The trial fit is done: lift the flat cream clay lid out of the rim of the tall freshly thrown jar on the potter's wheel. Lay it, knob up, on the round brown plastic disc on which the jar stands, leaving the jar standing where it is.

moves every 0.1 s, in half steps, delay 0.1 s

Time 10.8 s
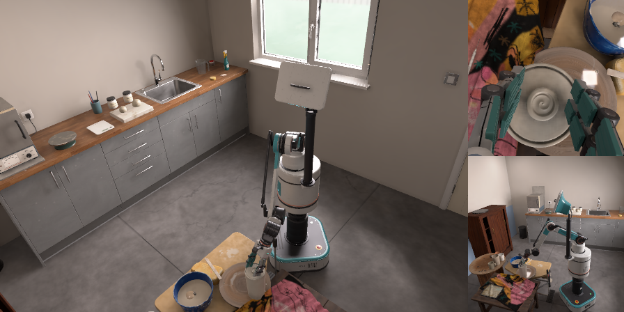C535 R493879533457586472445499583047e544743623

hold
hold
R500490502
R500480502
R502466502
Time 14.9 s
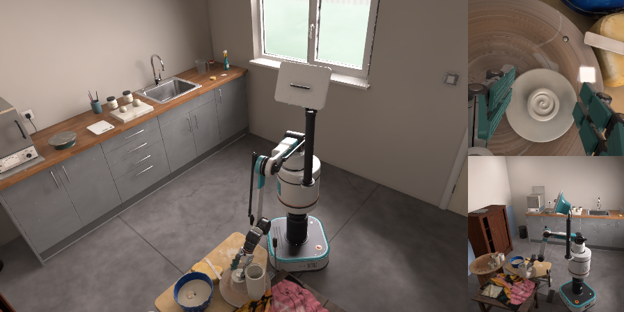C535 R469923560458586472445500583080e521775620

R500492502
R502474502
R505450503
R516426511
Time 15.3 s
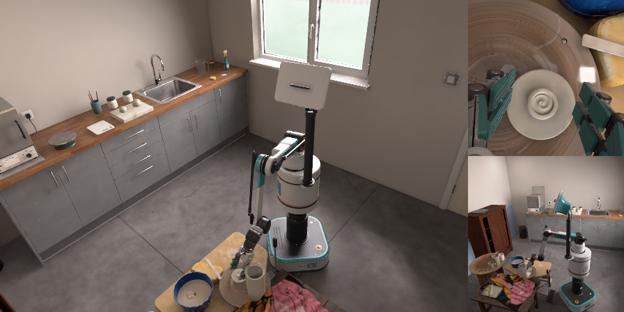C535 R469918560458586472445500583080e521770621

R526410517
R533404522
R535404524
R537402525
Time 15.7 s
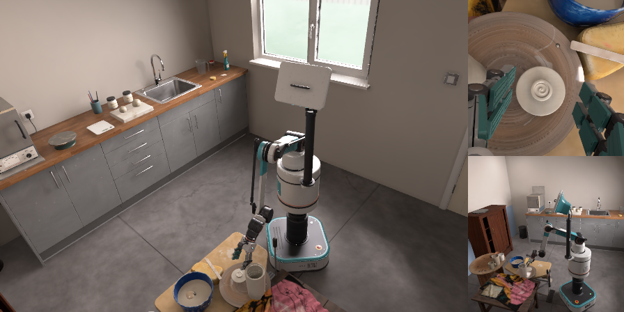C535 R475898564458586472445500583080e527750627

R539402525
R539402525
R537404525
R533412524
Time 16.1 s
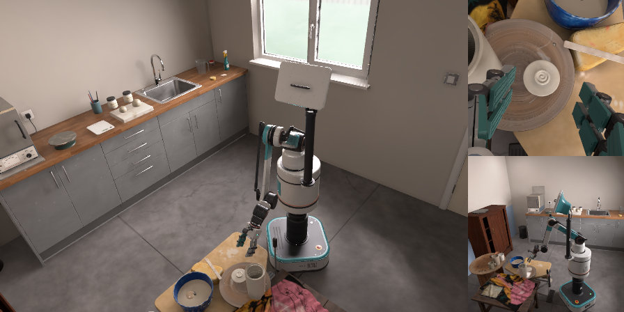C535 R484877570458586472445500583080e535731636

R528428519
R516458511
R507484503
hold
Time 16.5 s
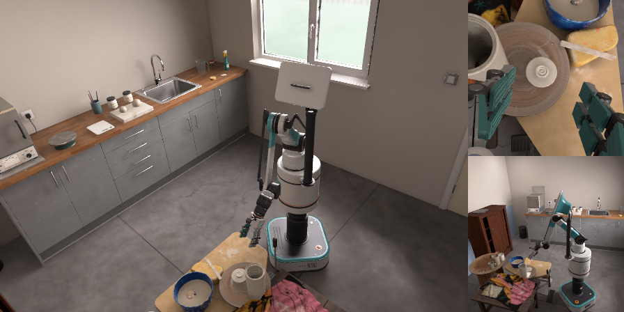C535 R487868572458586472445500583080e540722642

hold
hold
hold
hold
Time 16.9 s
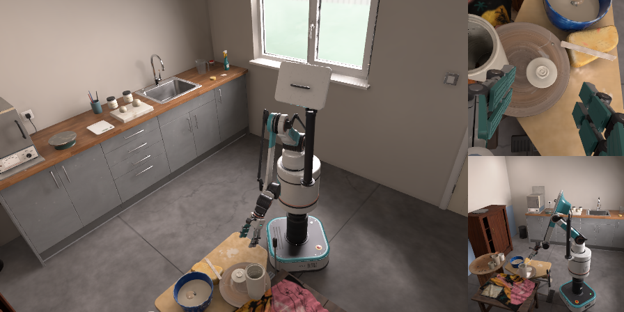C535 R487868572458586472445500583080e540722642

hold
hold
hold
hold
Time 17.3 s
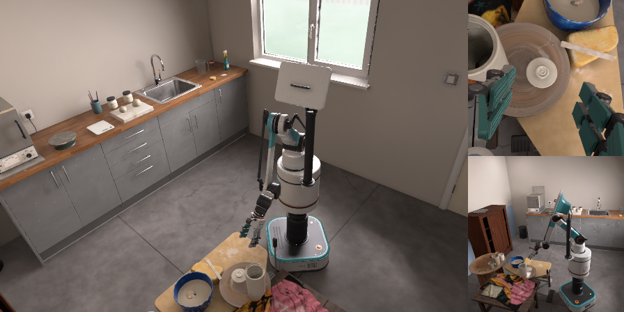C535 R487868572458586472445500583080e540722642

done
